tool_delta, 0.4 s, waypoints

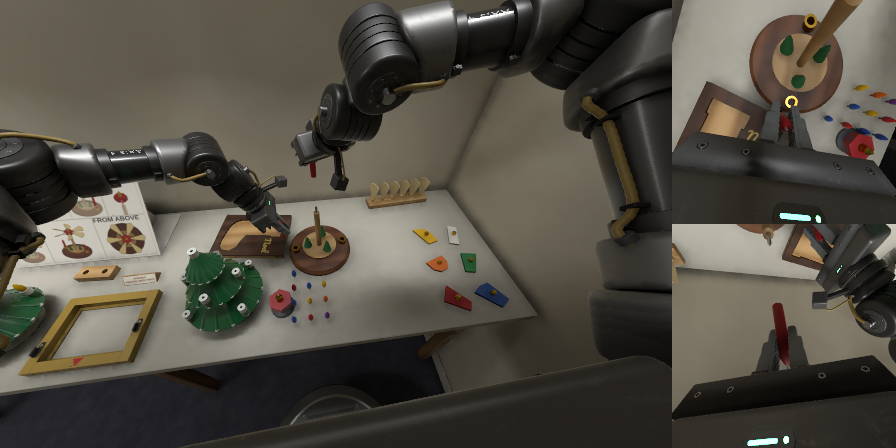R -60 280 461, -39 71 59, -84 0 -55, 13. L -150 496 436, 41 91 11, 26 0 -97, 13. Base. Camera 607, 0 74 68, 100 0 0

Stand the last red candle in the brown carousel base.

R500500500500500500488 L514517534500500500487 B500500500
